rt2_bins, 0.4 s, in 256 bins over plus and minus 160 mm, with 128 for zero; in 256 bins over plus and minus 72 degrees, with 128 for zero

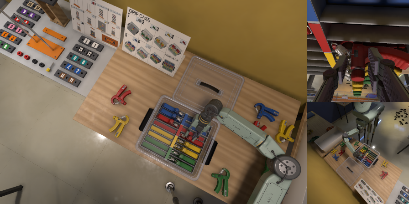R 551 330 93, -57 4 -82, 2 -100 -6, 33. Base. Camera 404 497 1090, 22 12 -97, 47 -88 0

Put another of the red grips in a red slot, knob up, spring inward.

0 128 128 139 128 128 128 178 128 128 128
